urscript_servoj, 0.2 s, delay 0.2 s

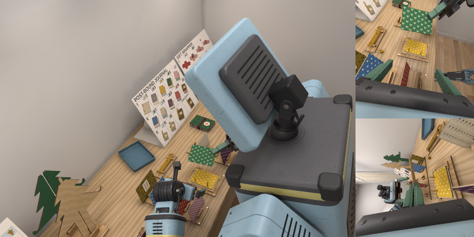R joints -18 54 3 133 107 -22 5, 342 -220 138, 60 76 -24, 9 -37 -93, 1. L joints 52 27 -51 120 -114 74 -23, 366 -14 130, 0 -70 -71, -100 0 1, 110. Torso joints 472. Base. Camera 21 598 1056, 40 -66 -64, -89 -46 -7
servoj([-0.3192, 0.9414, 0.0497, 2.3133, 1.8704, -0.3790, 0.0939]) # right
rq_move(253) # right
servoj([0.9097, 0.4757, -0.8921, 2.0857, -1.9900, 1.2851, -0.4008]) # left
rq_move(0) # left
set_torso([0.472])
set_base([0.000, 0.000, 0.0000])

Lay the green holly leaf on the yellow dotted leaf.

servoj([-0.3666, 0.7675, -0.1237, 2.2773, 1.8238, -0.1972, 0.1113]) # right
rq_move(255) # right
servoj([0.9125, 0.4753, -0.8914, 2.0881, -1.9909, 1.2873, -0.3984]) # left
set_base([0.000, 0.000, 0.0003])
